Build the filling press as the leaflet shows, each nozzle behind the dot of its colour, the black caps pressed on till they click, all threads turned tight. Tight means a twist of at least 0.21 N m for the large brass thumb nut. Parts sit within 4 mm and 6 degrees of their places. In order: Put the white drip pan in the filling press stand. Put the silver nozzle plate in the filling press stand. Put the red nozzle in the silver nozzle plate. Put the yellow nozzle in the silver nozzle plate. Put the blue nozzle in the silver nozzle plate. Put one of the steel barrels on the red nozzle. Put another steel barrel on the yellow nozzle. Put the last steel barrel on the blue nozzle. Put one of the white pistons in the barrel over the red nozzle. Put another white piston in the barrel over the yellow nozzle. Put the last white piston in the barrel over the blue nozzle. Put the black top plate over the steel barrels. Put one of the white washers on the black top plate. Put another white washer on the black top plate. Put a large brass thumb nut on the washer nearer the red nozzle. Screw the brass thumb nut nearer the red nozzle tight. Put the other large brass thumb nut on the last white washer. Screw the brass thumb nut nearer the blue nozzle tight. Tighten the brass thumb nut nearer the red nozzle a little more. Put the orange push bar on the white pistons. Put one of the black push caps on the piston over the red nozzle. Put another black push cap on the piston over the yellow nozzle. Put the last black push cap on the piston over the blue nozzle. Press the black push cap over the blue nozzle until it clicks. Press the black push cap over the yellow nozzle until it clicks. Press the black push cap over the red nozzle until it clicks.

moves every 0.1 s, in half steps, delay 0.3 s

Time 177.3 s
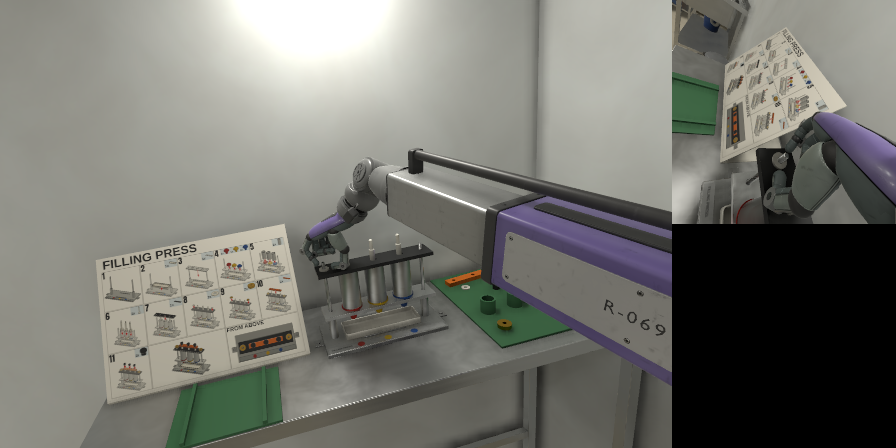C517 R483584437492600501411492544014t517524604i517571605m507535579r492529570l482531563e524539405

R570432529499496498500r500501503
R595464539499494498500r499501503
R606490543500494497500m499500502r499501503l500501502
R609510543500494497500l500501502
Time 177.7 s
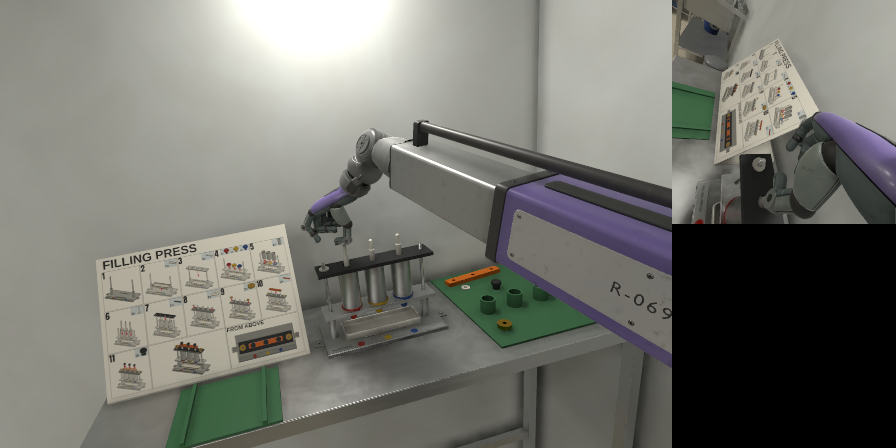C517 R488571439492600501410492543015t517524604i517571605m507536583r492530574l482531567e527529406

R606522543500494497500m500500502r500500501l500501502
R606530543500494497500
R606534543500494497500
R606536543500494494500
